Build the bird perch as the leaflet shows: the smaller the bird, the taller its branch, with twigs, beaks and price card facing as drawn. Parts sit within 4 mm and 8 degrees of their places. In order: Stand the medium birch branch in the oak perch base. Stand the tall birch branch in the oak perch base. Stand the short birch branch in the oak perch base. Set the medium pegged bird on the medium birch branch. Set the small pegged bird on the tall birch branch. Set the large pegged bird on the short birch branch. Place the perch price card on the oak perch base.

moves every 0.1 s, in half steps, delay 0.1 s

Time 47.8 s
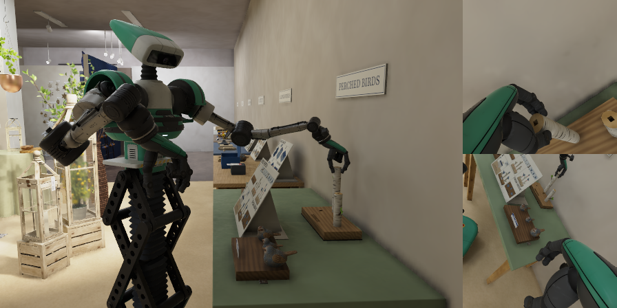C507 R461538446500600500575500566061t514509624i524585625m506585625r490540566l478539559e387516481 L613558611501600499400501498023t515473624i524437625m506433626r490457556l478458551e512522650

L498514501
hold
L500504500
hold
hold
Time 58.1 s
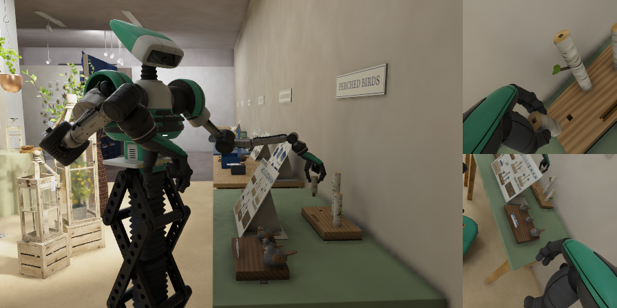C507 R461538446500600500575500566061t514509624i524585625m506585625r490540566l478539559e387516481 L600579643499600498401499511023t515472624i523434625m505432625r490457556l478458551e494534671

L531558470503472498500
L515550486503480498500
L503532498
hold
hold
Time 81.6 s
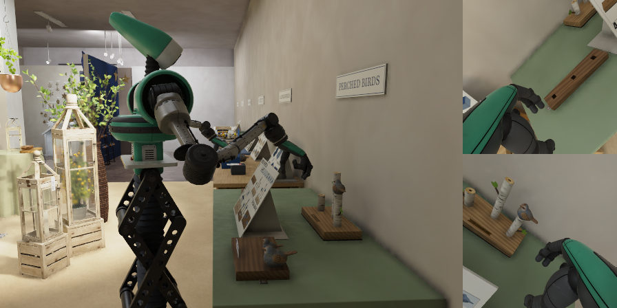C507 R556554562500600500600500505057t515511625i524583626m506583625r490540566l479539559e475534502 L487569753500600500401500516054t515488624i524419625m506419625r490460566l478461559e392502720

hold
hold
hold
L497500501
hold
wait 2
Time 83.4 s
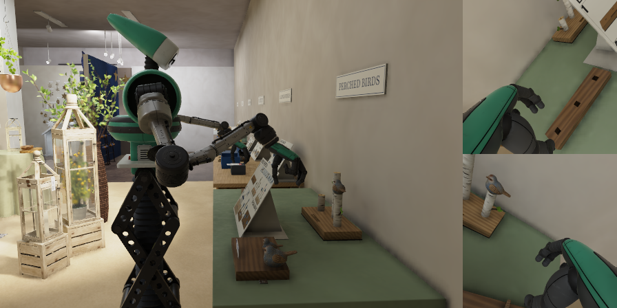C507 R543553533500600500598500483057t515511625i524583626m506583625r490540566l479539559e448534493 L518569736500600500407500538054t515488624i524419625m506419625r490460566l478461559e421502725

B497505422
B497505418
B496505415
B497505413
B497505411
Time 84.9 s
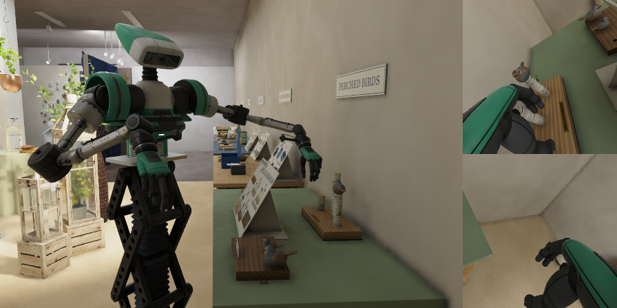C507 R445553470500600500550500413057t515511625i524583626m506583625r490540566l479539559e354534517 L585569618500600500470500595054t515488624i524419625m506419625r490460566l478461559e515502686

B498503443
B498503450
B498503457
B498502464
B499501472
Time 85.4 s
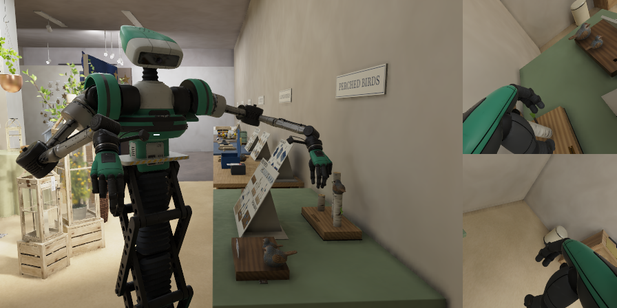C507 R420554468500600500533500406057t515511625i524583626m506583625r490540566l479539559e340534531 L585569589500600500487500599054t515488624i524419625m506419625r490460566l478461559e527502670

B499501481
B500501490
hold
hold
hold
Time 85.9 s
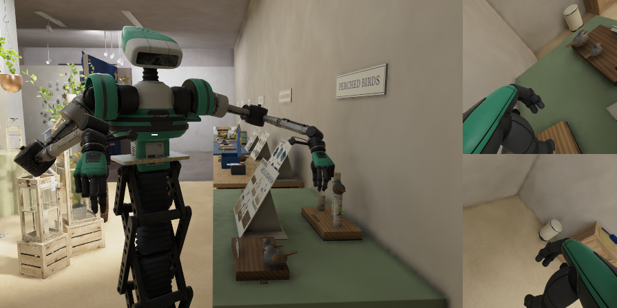C507 R414554469500600500528500404057t515511625i524583626m506583625r490540566l479539559e337534534 L584569582500600500492500600054t515488624i524419625m506419625r490460566l478461559e530501666

hold
hold
L481500482499500497500
L461502462501500496500
L438506442502502494500
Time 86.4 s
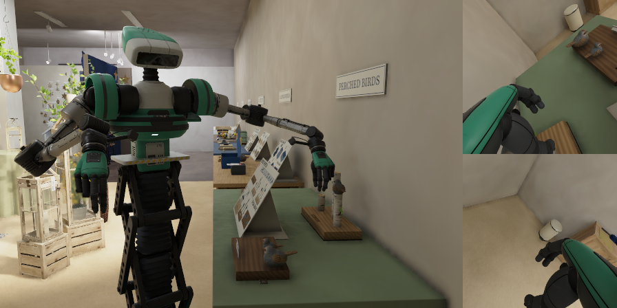C507 R414553469500600500529500404057t515511625i524583626m506583625r490540566l479539559e337534534 L582569580501600500492501600054t515488624i524419625m506419625r490460566l478461559e530501666

L427506430501502491500
L416508420499502490500
L413510418499502490500
L411514417499502490500
L411518417501502488500
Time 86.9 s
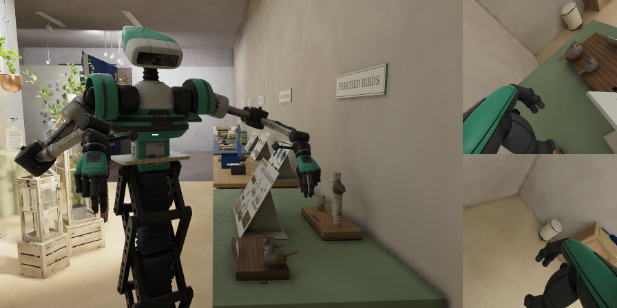C507 R414553469500600500529500404057t515511625i524583626m506583625r490540566l479539559e337534534 L563571561509600501494500600054t515488624i524419625m506419625r490460566l478461559e530508662

L414520416501502488500
L414524416501502488500
L414532419499502490500
L417540423499502490500
L428548431499502490500
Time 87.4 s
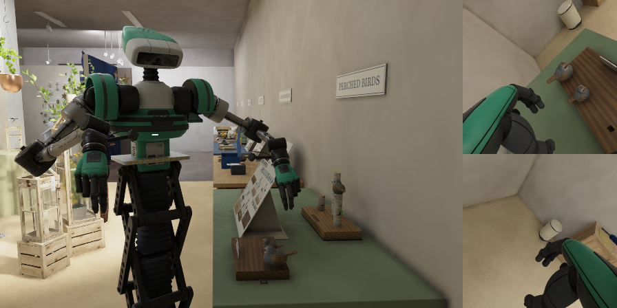C507 R414553469500600500529500404057t515511625i524583626m506583625r490540566l479539559e337534534 L542577540518598501495500600054t515488624i524419625m506419625r490460566l478461559e526524647

L439554443499500490500
L459554463500500493500
L478548483502502494500
L493530496501502496500
hold
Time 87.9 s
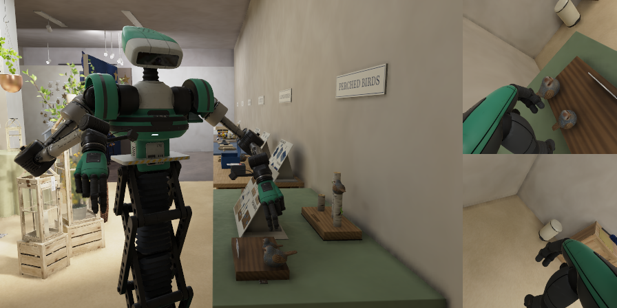C507 R414554469500600500529500404057t515511625i524583626m506583625r490540566l479539559e337534534 L531589530524597502496499600054t515488624i524419625m506419625r490460566l478461559e520533638

hold
hold
L497518493
L494540487
L493558486
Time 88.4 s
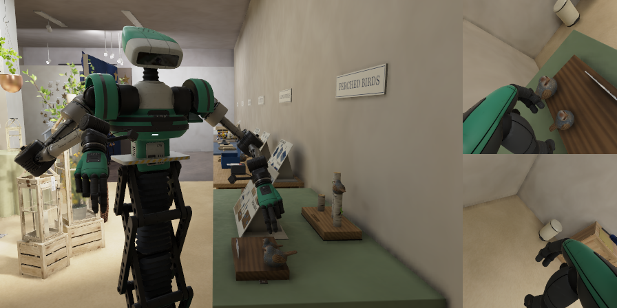C507 R414553469500600500529500404057t515511625i524583626m506583625r490540566l479539559e337534534 L530592529525597501496500600054t515488624i524419625m506419625r490460566l478461559e519534636

L495562489500498500500
L497558493
L499544497
L500524500
hold
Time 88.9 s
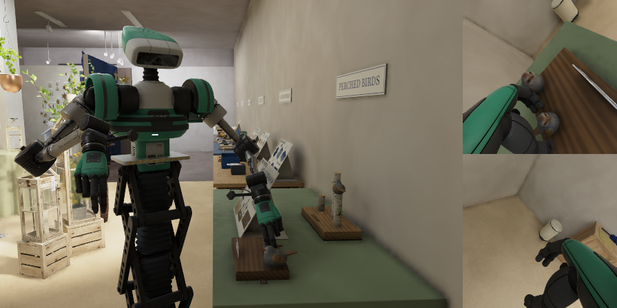C507 R414554469500600500529500404057t515511625i524583626m506583625r490540566l479539559e337534534 L530606527525597502495500600054t515488624i524419625m506419625r490460566l478461559e515538633

hold
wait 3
L501500498
hold
hold
hold
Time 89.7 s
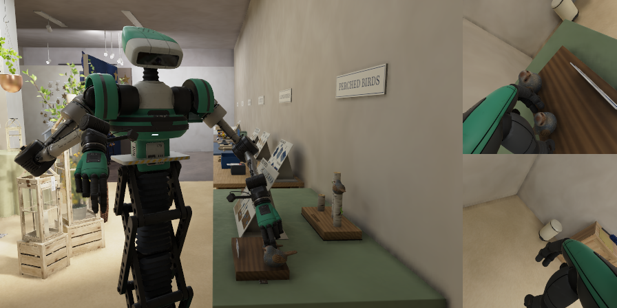C507 R414554469500600500529500404057t515511625i524583626m506583625r490540566l479539559e337534534 L530606526525597501495500600054t515488624i524419625m506419625r490460566l478461559e515538633

L499502502t500497500i500501500m500501500
L501504503t501491499i500504500m500504499r500500499l501500499
Lt500495500i500505500m500505500r499500500l501500501
Lt500492500i500510500m500509500r500500501
Lt499490500i500512500m500511500r500500501l500500501
Lt500495500i500506500m500505500
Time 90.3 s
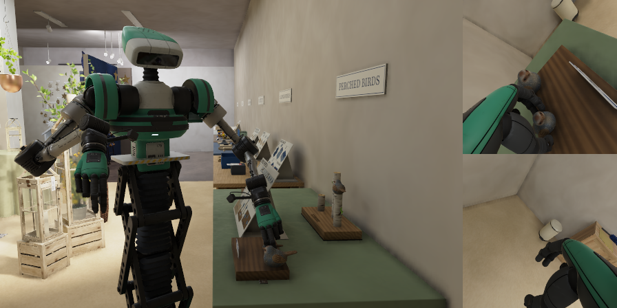C507 R414554469500600500529500404057t515511625i524583626m506583625r490540566l479539559e337534534 L530607527525597501495500600035t515478624i524428625m506428625r490460567l479461560e515538633

Lt501488498i499505499m500505499r500500498l500500498
Lt503475493i498510497m500509496r500500497
Lt504467488i498515495m500514494l501500497
L500496500t503472490i499514496m500512495r500500497
L498480499t502477493i499513497m500511497r500500497l501499497
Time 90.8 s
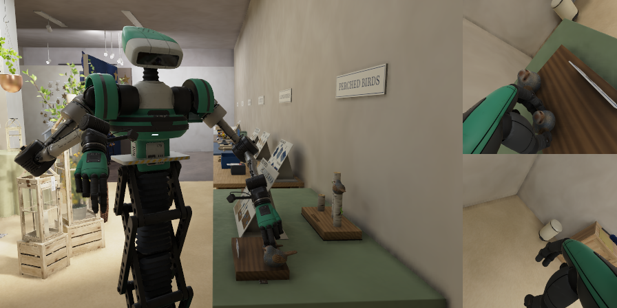C507 R414553469500600500529500404057t515511625i524583626m506583625r490540566l479539559e337534534 L530607527525597502495500600030t515475624i524429625m506430624r490460563l479461557e515538633

L498462499r500500497e516486508
L500446500t502475493i498514497m499512497r500500497l500500498
L500440500t503472490i498515496m499513495r500500497l500500498
L500446500t502477493i498512497m499510496l500500498
L498458499t502478493m500509497r500499497l500499498
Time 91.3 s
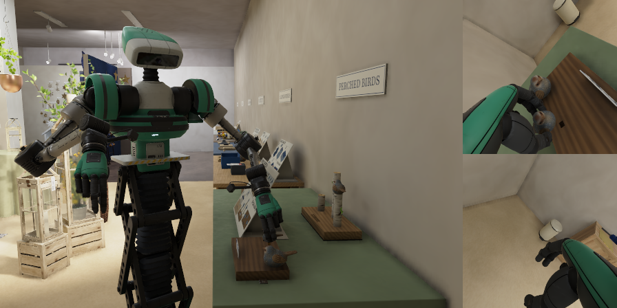C507 R414553469500600500529500404057t515511625i524583626m506583625r490540566l479539559e337534534 L530595527525597501495500600030t515475624i524430625m506431625r490460559l479460553e518535635

L501476498l500499498
L501488498
hold
Lt502478494r499499499l500499499
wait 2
L502472497i499511497r500498499
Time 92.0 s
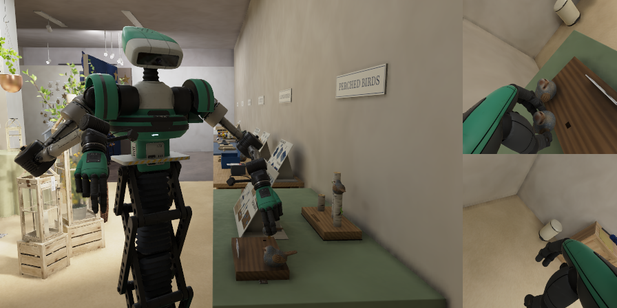C507 R414554469500600500529500404057t515511625i524583626m506583625r490540566l479539559e337534534 L530592527525597501495500600030t515476624i524430625m506431625r490459556l478458551e519534635

L507444493
L515418488t502477493i499512497
L517410489t502478493i499511497
L521396490t502477493i498512497
L524388492t502478493i498511497
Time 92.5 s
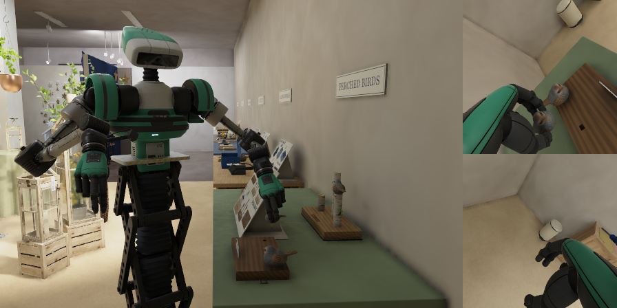C507 R414554469500600500529500404057t515511625i524583626m506583625r490540566l479539559e337534534 L532575525525597501495500600030t515476624i524430625m506431625r490457556l478458551e524528633

L532386499t502476493i498512497m500510497
L536386504502500501500
L539386509t502477493m500509497
L543388514503500499500t502476493m500510497
L547392519t502478493i499511497m500509497
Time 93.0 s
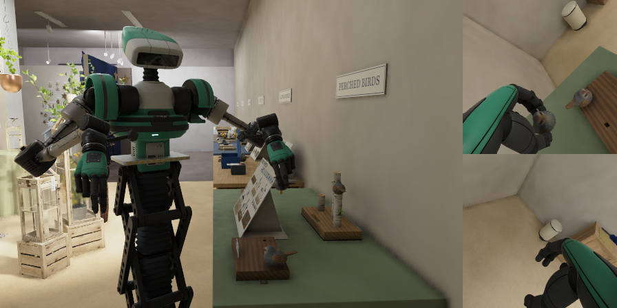C507 R414554469500600500529500404057t515511625i524583626m506583625r490540566l479539559e337534534 L541547526525597502495499600030t515476624i524430625m506431625r490457556l478458551e529519631

L553396525e522452500
L557400533
L559404537502500501500
L562410544
L566414549
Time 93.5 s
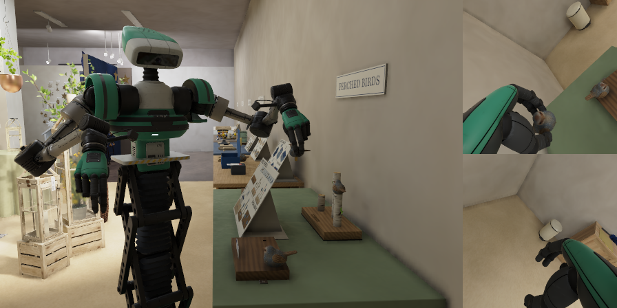C507 R414553469500600500529500404057t515511625i524583626m506583625r490540566l479539559e337534534 L555522533525597503496498600030t515475624i524430625m506431625r490457556l478458551e534508633

L571420556
L573426560
L574434566
L575442571503500499500
L578452578
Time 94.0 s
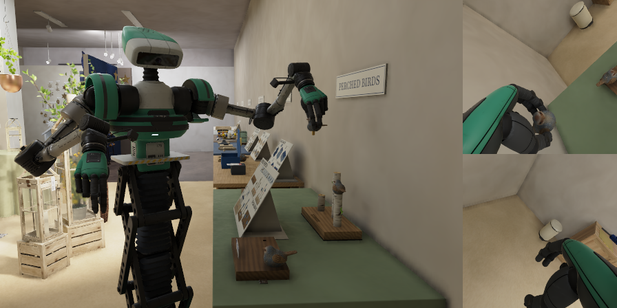C507 R414554469500600500529500404057t515511625i524583626m506583625r490540566l479539559e337534534 L572503548525597503496498600030t515475624i524430625m506431625r490457556l478458551e536499638

L578462581
L579472584
L577480587
L576492591501500498500
L572504594
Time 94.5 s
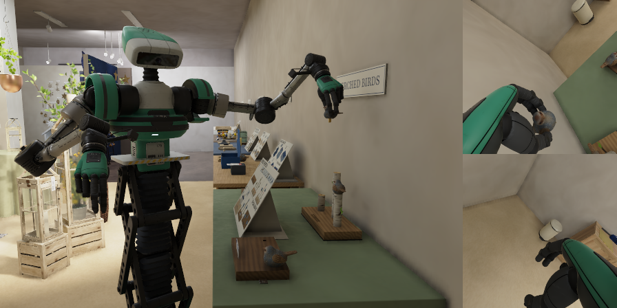C507 R414554469500600500529500404057t515511625i524583626m506583625r490540566l479539559e337534534 L592496570524597504496497600030t515475624i524430625m506431625r490457556l478458551e537494645

L568520593
L563532592503500499500
L558546589
L551558586e491496547
L541570583
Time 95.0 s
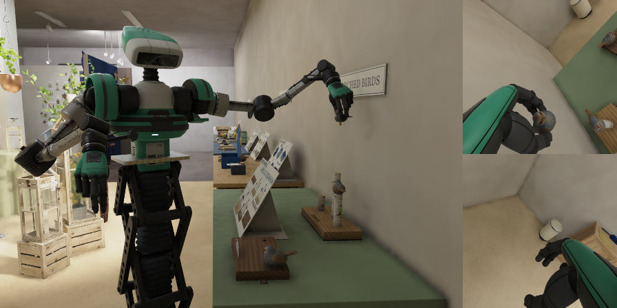C507 R414553469500600500529500404057t515511625i524583626m506583625r490540566l479539559e337534534 L608503592525597505496496600030t515475624i524430625m506431625r490457556l478458551e535493654

L533580577
L521590567503500499500
L513596557
L502592544
L497584534t502474492i498513497m499511496
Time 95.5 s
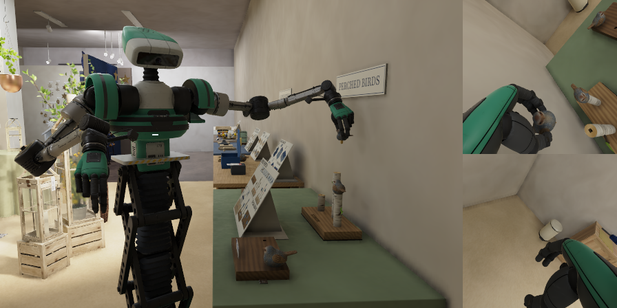C507 R414553469500600500529500404057t515511625i524583626m506583625r490540566l479539559e337534534 L615526610525597506496495600030t515475624i524430625m506431625r490457556l478458551e531491668

L493570522501500498500t503471490i498515497m499513496
L493556517t503468488i498516496m499514495
L496532509
L498512503t503469489m500513495
Lt503473491i498514496m500511496
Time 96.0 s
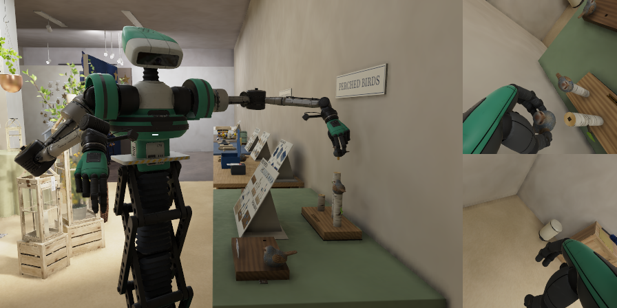C507 R414553469500600500529500404057t515511625i524583626m506583625r490540566l479539559e337534534 L614540615526596507496494600029t515475624i524430625m506431625r490457556l478458551e529482672

Lt502480494i498511497m500508497
L499500502t502481495i498510498
Lt501481495m500507498
hold
Lt501481495
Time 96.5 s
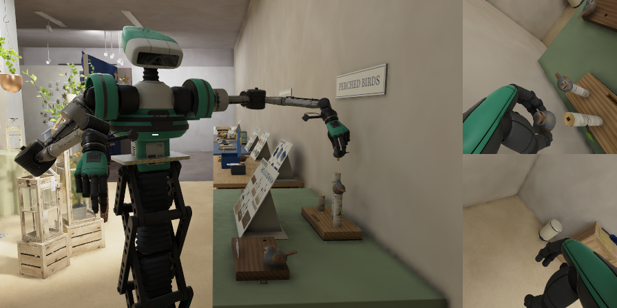C507 R414553469500600500529500404057t515511625i524583626m506583625r490540566l479539559e337534534 L614540615525596507496494600030t515476624i524430626m506431625r490457556l478458551e529482672

L498506496499500502500
L493522493498502503500t501480494
L493538493
L493548496499502502500
L497544498499502502500t502479494i499511497m500508497
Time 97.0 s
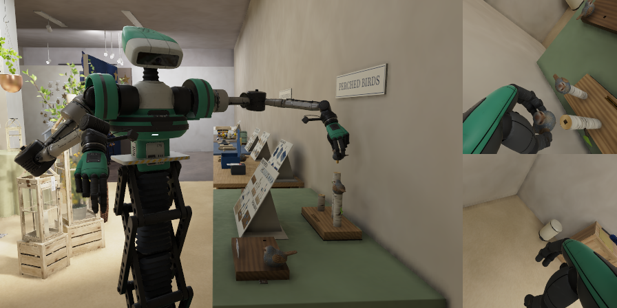C507 R414553469500600500529500404057t515511625i524583626m506583625r490540566l479539559e337534534 L612545614524597505497495600030t515475624i524430626m506431625r490457556l478458551e529486671

L498536499m500509497
L501522498
L502512501
L502506501
L504506498
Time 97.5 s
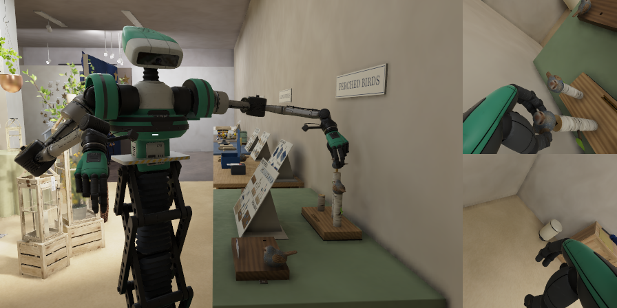C507 R414553469500600500529500404057t515511625i524583626m506583625r490540566l479539559e337534534 L612552614523597505498496600030t515476624i524430625m506431625r490457556l478458551e529491671

L502508497
L500510500
L499506502
hold
hold
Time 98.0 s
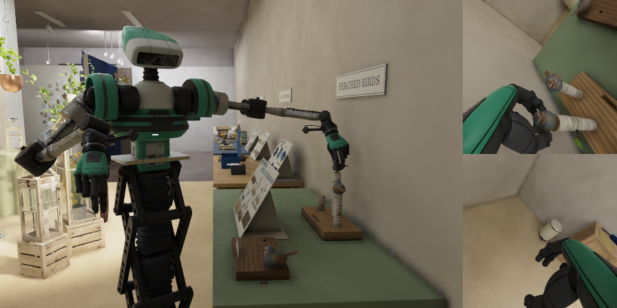C507 R414553469500600500529500404057t515511625i524583626m506583625r490540566l479539559e337534534 L613554613523597505498496600030t515476624i524430625m506431625r490457556l478458551e529493670

L500500500
hold
hold
L500508500
L499514502t501483496i499509498m500507498
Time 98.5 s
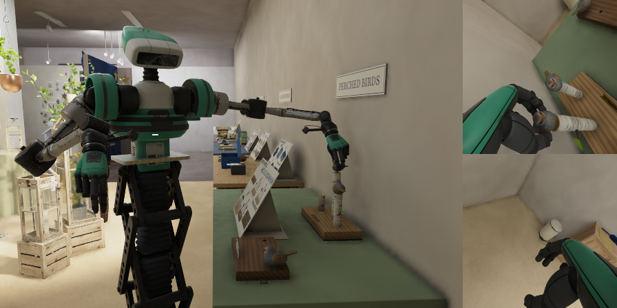C507 R414553469500600500529500404057t515511625i524583626m506583625r490540566l479539559e337534534 L613555613523597505498496600030t515476624i524430625m506431625r490457556l478458551e529494670

L499514502t500494499i500503499m500502499
L500504500t500501500i500499500m500499500
Lt500501500i500498500
Lt500501500i500498500m500498500
Lt500502500i500498500m500498500
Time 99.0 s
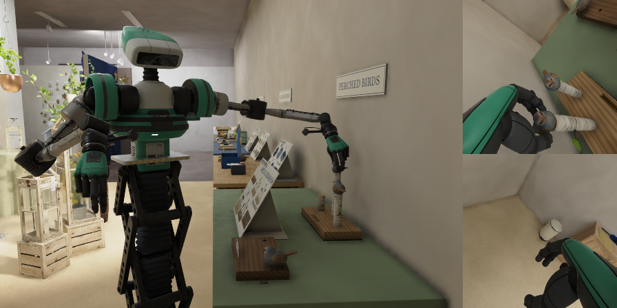C507 R414554469500600500529500404057t515511625i524583626m506583625r490540566l479539559e337534534 L613556613523597505498496600035t515478624i524428625m506429625r490457556l478458551e529495670

Lt500506500i500495500m500494500r500501501l500501501
Lt500508500i500494500m500493500r500501502
Lt500505500m500495500r500502506l501502505
Li499498500r500501504l501501504
Lr500503505l501501506
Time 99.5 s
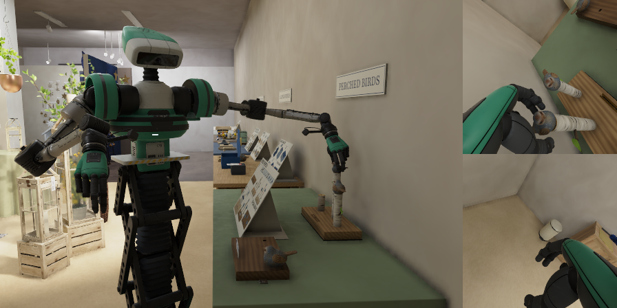C507 R414553469500600500529500404057t515511625i524583626m506583625r490540566l479539559e337534534 L613556613523597505498496600048t515485624i524422625m506422625r490459561l479460555e529495670

Lr500502503
Lr500501503l500501504
Lr500500502l500500502
L500498500
Lr500499502
L500494500
L500476500
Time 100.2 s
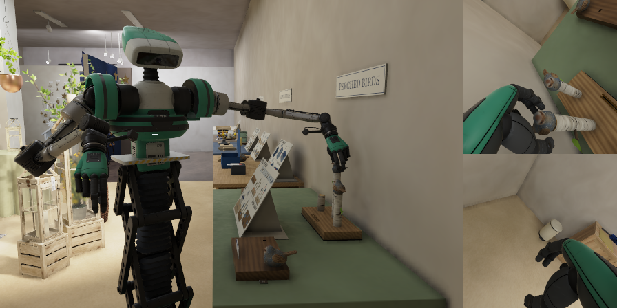C507 R414553469500600500529500404057t515511625i524583626m506583625r490540566l479539559e337534534 L613556613523597505498496600048t515485624i523422625m506422625r490460565l478461559e529494670

L498456499t500503500i500497500m500497500
L498440499t500508500i500492500m500491500
L493434493t500512500i500489500m500488500
L478432471501500503500i500491500
L460442445499500504500
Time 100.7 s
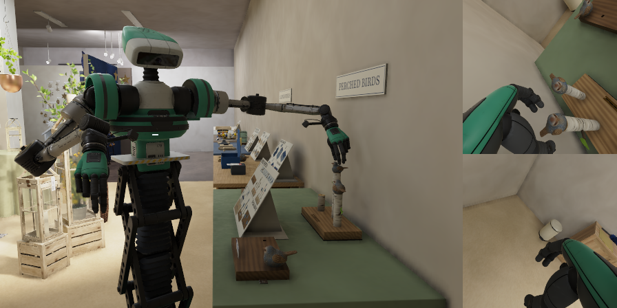C507 R414553469500600500529500404057t515511625i524583626m506583625r490540566l479539559e337534534 L612544612524597505498496600066t515493624i523413625m506412625r490460566l478461559e529485671

L444466422498500506500
L434490411498500506500
L431510409498500506500
L433520410498498506500
L435526409
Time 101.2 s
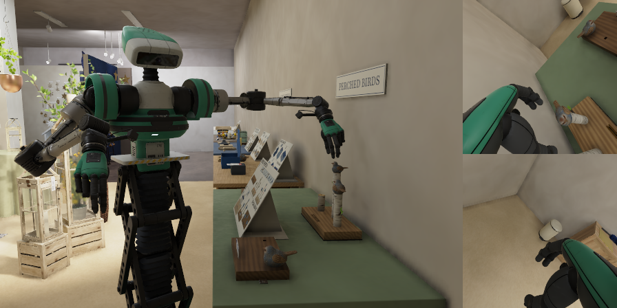C507 R414554469500600500529500404057t515511625i524583626m506583625r490540566l479539559e337534534 L597539592519598505498496600072t515497624i523410625m506410625r490460566l478461559e529489671

L435528409497500505500
L435532409497500505500
L434538411498500506500
L434540411499500504500e504550455
L436542412498500503500
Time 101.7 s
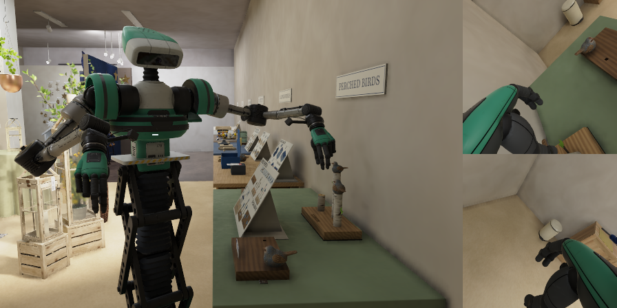C507 R414553469500600500529500404057t515511625i524583626m506583625r490540566l479539559e337534534 L581547569514599504497497600072t515497624i523410625m506410625r490460566l478461559e531505661

L437544415497500505500
L437546415498500506500
L438548416498498506500
L438548416
L440552417498500503500
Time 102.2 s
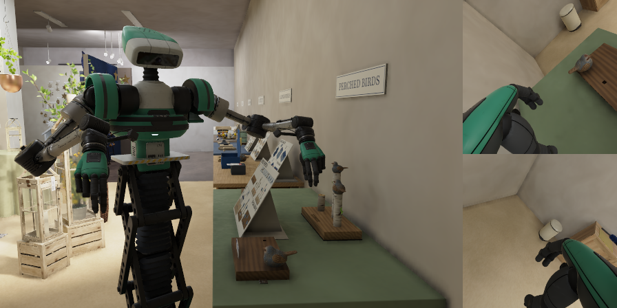C507 R414554469500600500529500404057t515511625i524583626m506583625r490540566l479539559e337534534 L565558547510599503496498600072t515497624i523410625m506410625r490460566l478461559e530517646

L440552417498500503500
L439554419497500505500
L439556419497500505500
L442558421497500505500
L442560421499498504500
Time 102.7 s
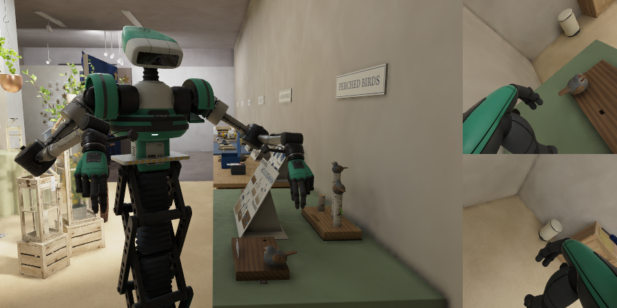C507 R414553469500600500529500404057t515511625i524583626m506583625r490540566l479539559e337534534 L549572526506600501497499600072t515497624i523410625m506410625r490460566l478461559e524527629

L444564422498498503500
L444566425498498503500
L448572430498500503500
L454576436498500503500
L466580453498500503500
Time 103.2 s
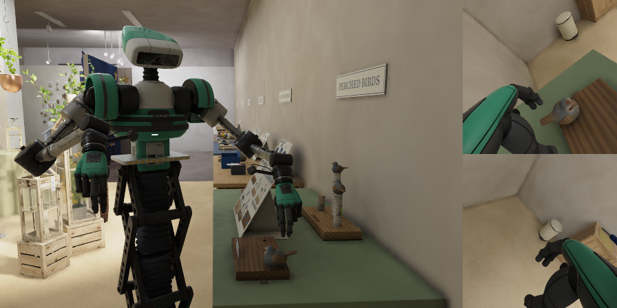C507 R414553469500600500529500404057t515511625i524583626m506583625r490540566l479539559e337534534 L535589507502600501496499600072t515497624i523410625m506410625r490460566l478461559e514532611

L480576472
L493566488
L499552497
L503530502
hold
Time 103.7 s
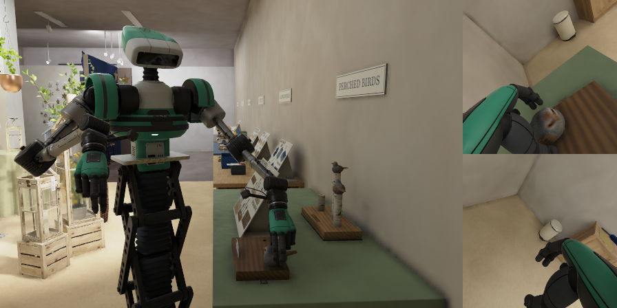C507 R414554469500600500529500404057t515511625i524583626m506583625r490540566l479539559e337534534 L531605501500600500496500600072t515497624i523410625m506410625r490460566l478461559e507534603

hold
hold
L499498502t500498500i500501500m500501500
L498496503t500491500i500504500m500504500r500500499l500500499
Lt500495500i500505500m500505500r500500501l501500500
Lt500491500i500509500m500510500r500500501
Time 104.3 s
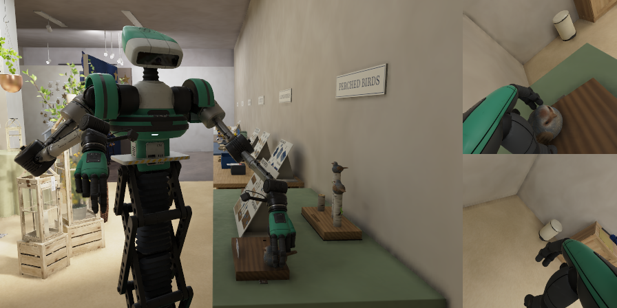C507 R414554469500600500529500404057t515511625i524583626m506583625r490540566l479539559e337534534 L531605502501600500496500600065t515492624i523412625m506412625r490460566l478461559e507534604

L499500502t500490500i500512500m500512500r500500501l500500501
Lt500494500i500502500m500502500r500500499
Lt501483498i500506500m500505499r500500497l500500498
Lt502469493i499512498m500511497
Lt503467492i499516498m500515496r500500497
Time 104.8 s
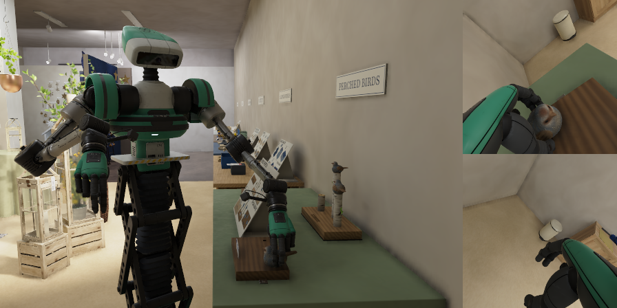C507 R414554469500600500529500404057t515511625i524583626m506583625r490540566l479539559e337534534 L531605502500600500496500600052t515485624i524419626m506419625r490460565l479461559e507534604

L500496500t503465490i498521496m500519495r500500497l501500497
L500482500m500520495r500500497
L500464500r500500497
L500446500m500519495r500500497l500500498
L500436500t503468491i498518497m500517496l500500498
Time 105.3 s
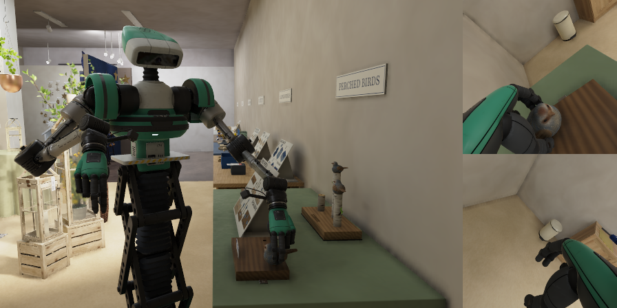C507 R414554469500600500529500404057t515511625i524583626m506583625r490540566l479539559e337534534 L531601502500600500496500600049t515484624i524420625m506420625r490460561l479460555e509534606

L500430500t503469492i498517497m500516496r500499497l500500498
L500434500t503471493l500499498e523486513
L498444499t502472494i498516498m500515497l500499498e521486509
L500460500t502473494i498515498r499499499
L498476499t502474494m500514497l500499499
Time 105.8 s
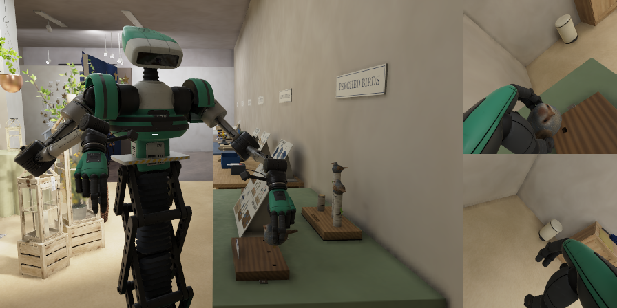C507 R414554469500600500529500404057t515511625i524583626m506583625r490540566l479539559e337534534 L531585502501600500496500600050t515485624i524420625m506420625r490459557l479459552e514531609

Lr499499499
L500498500
hold
Lt502472494r500498499
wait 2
L505478511499490502500
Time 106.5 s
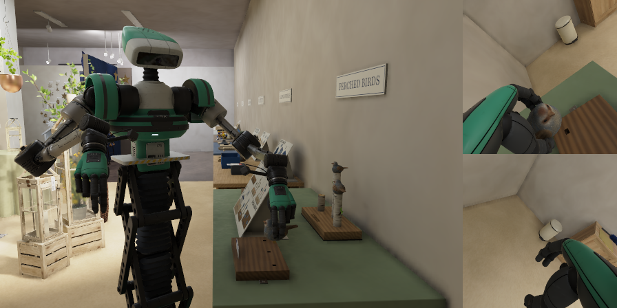C507 R414554469500600500529500404057t515511625i524583626m506583625r490540566l479539559e337534534 L531584502501600500496500600050t515485624i524420625m506420625r490457556l478459551e514531609

L512458525500478500500
L524444547500468500500
L533444565500462500500
L541448583501458498500
L546450590501454498500
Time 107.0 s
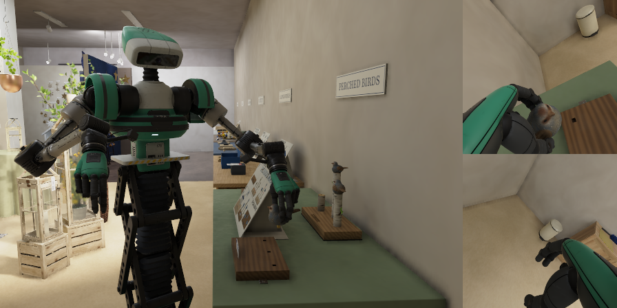C507 R414554469500600500529500404057t515511625i524583626m506583625r490540566l479539559e337534534 L537572514501600499469501595050t515485624i524420625m506420625r490457556l478459551e520531623

L548456594501452498500
L550460595501452498500
L551462596503452499500
L551464596503452499500
L552468599503452499500
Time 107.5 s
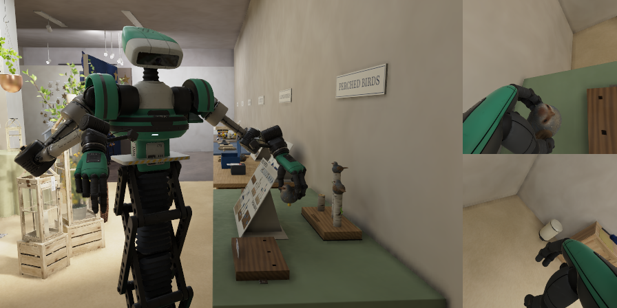C507 R414554469500600500529500404057t515511625i524583626m506583625r490540566l479539559e337534534 L550562538502600500433502574050t515485624i524420625m506420625r490457556l478459551e524528641

L551470601503454499500
L553472600503454499500
L553474600503452499500e510460562
L553476600503452499500
L553476600503452499500
